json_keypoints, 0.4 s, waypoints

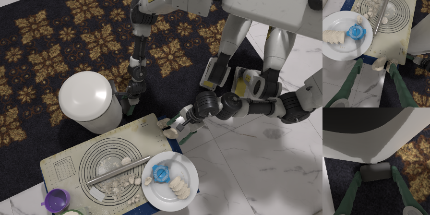R 404 -532 49, 22 -27 -94, -78 -63 0, 94. L 524 -198 361, 35 -28 -90, -63 -78 0, 86. Camera 730 -209 1330, -29 -9 -95, -34 94 1
{"right": {"points": [377.6, -499.9, 161.2, 448.1, -496.5, 48.7, 359.3, -567.9, 48.6]}, "left": {"points": [482.1, -164.3, 468.0, 490.2, -239.4, 360.6, 557.0, -156.4, 360.5]}}

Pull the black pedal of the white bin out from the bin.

{"right": {"points": [289.4, -397.9, 161.6, 355.8, -396.5, 48.9, 274.8, -462.0, 48.5]}, "left": {"points": [479.2, -182.9, 462.7, 485.6, -257.6, 354.9, 554.1, -176.1, 355.1]}}
